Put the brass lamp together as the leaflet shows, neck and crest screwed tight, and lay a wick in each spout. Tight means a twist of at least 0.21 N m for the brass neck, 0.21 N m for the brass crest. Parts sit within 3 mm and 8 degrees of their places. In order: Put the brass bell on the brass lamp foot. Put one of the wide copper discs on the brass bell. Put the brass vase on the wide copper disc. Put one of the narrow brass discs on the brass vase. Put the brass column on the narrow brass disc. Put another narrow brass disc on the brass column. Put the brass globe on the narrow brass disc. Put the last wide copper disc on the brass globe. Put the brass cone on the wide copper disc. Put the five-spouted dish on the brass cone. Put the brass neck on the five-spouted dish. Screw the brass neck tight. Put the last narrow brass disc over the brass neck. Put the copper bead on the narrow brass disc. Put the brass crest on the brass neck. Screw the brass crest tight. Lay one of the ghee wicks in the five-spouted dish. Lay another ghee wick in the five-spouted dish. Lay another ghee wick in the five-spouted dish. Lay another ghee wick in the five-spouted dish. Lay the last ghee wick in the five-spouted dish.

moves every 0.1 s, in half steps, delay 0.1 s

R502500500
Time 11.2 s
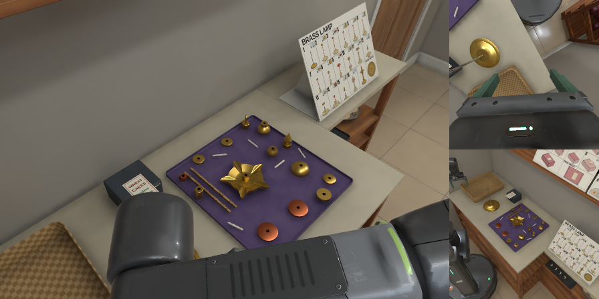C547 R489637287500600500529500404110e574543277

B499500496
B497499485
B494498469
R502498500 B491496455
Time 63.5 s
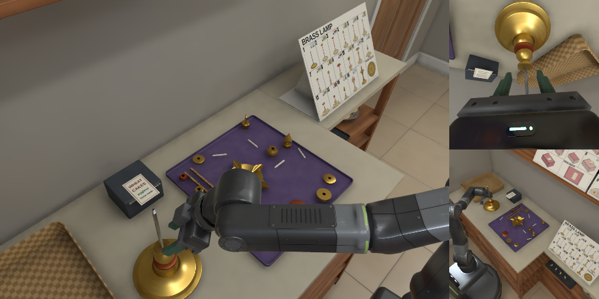C547 R477673342439579507489500401053e597598311

R524516589
R519532609
R515540617
R515542619
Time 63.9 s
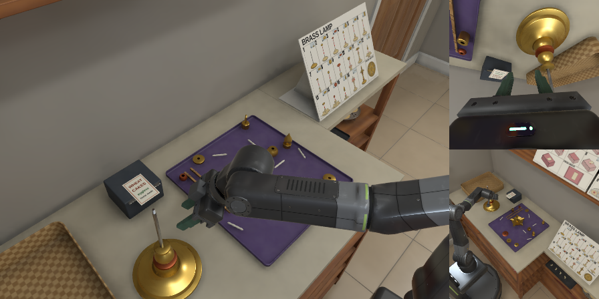C547 R483675359438579506489499401046e597598316

R515544617
R515540613
R513536605
R510530585
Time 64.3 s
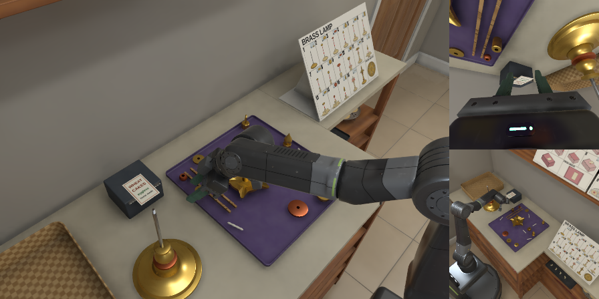C547 R486684384438579506489499401046e588601326

R508520554
R505510528
hold
R502500502
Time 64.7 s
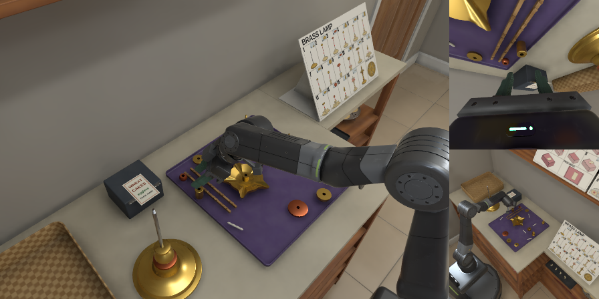C547 R487689397438579506489499401046e584605334

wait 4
R500498498
hold
R500498498
hold
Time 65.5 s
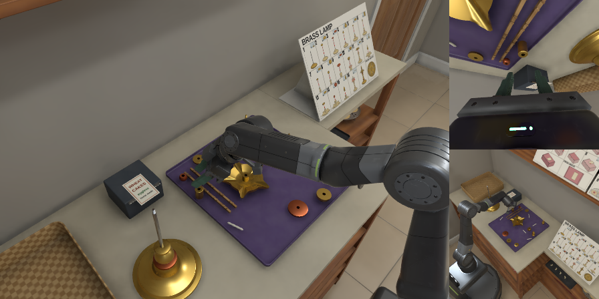C547 R487689398439579507489500401046e584605334

hold
R502508498
R502520498
R500536498
R500546498
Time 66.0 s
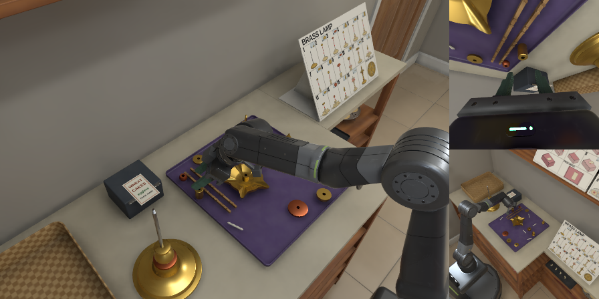C547 R487692398439579507489500401046e583605334

R500550498
R502546500
R502534500
R502520498
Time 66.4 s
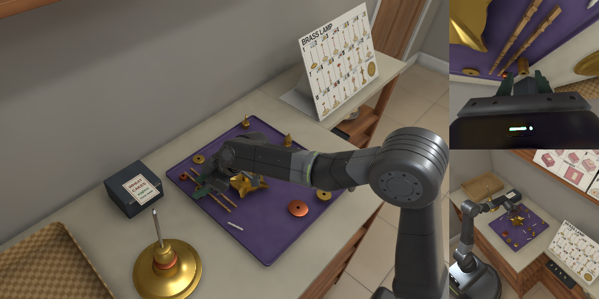C547 R487703398439579507489500401046e580607337

R502510498
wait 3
R502498500500500500460
R502498500500500500460
R500498500500500500460
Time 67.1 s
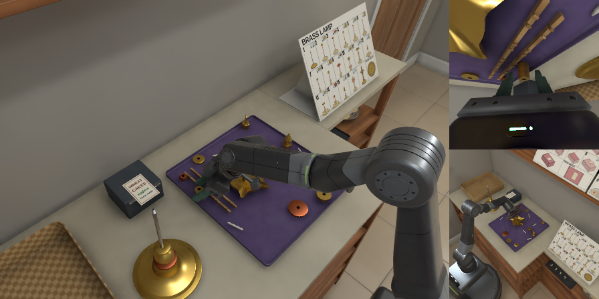C547 R487705397439579507489500401046e579608338

R500498498
R502498498500500500460
R502498498500500500476
hold
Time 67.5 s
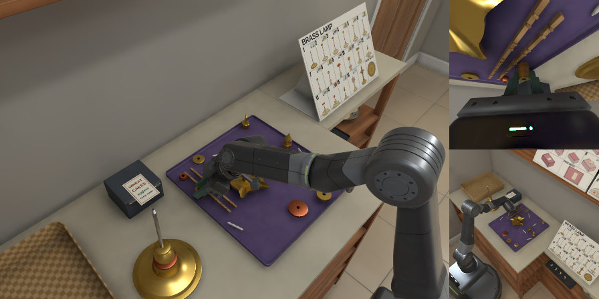C547 R487705397439579506489500401023e578608338

hold
R502490500
R502476500
R500452494
R497428482
R491410468
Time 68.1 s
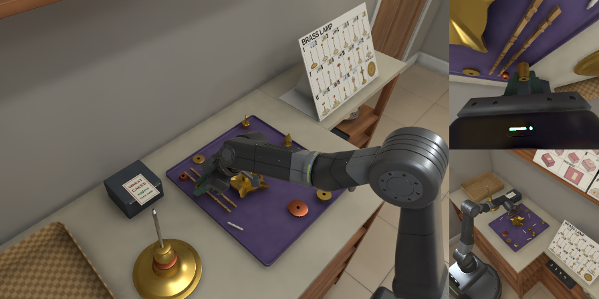C547 R487702397439579506489499401023e580607336

R486404453
R483402439
R481400429
R479398425
